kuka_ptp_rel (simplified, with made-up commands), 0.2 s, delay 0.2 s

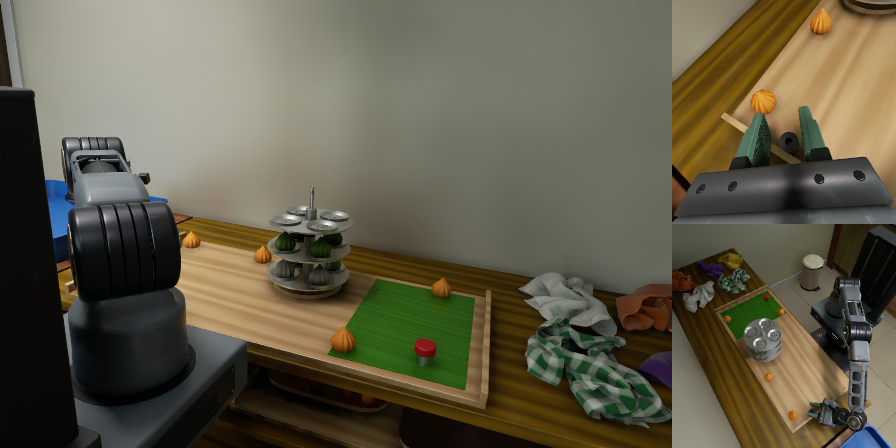R joints -52 75 43 -58 88 -59, 547 361 83, 53 -69 -49, -79 -61 0, 34. Torso joints 508. Base. Camera -344 -404 466, 91 30 -30, 33 -94 7

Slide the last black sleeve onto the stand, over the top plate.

PTP_REL {A1 -0.01, A2 0.10, A3 -0.12, A4 0.01, A5 0.02, A6 -0.02}
